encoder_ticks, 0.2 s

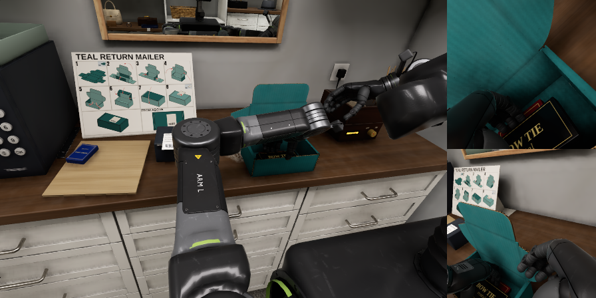R joints 96 62 -65 83 122 -70 20, 533 -249 192, -23 68 -70, 95 32 0, 57, tips 15 11 124, 21 83 125, 4 83 125, -12 84 121, -28 86 109. L joints 101 0 -88 83 56 -91 79, 536 -94 30, 0 9 -100, -100 1 0, 60, tips 14 -9 125, 21 -83 125, 4 -85 125, -13 -85 122, -28 -80 109. Torso joints 215. Base. Camera -16 250 485, 79 -21 -58, -22 -97 6
3138,2748,1314,2997,3437,1248,2273,57,15,11,124,21,83,125,4,83,125,-12,84,121,-28,86,109,3192,2052,1047,2992,2685,1014,2950,60,14,-9,125,21,-83,125,4,-85,125,-13,-85,122,-28,-80,109,215,0,0,2048

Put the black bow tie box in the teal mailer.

3138,2748,1314,2997,3437,1248,2273,58,15,10,124,21,84,125,4,82,125,-12,84,121,-28,85,109,3190,2052,1045,2990,2687,1014,2947,67,15,-5,125,21,-88,126,4,-85,125,-13,-85,122,-28,-80,109,215,0,0,2048
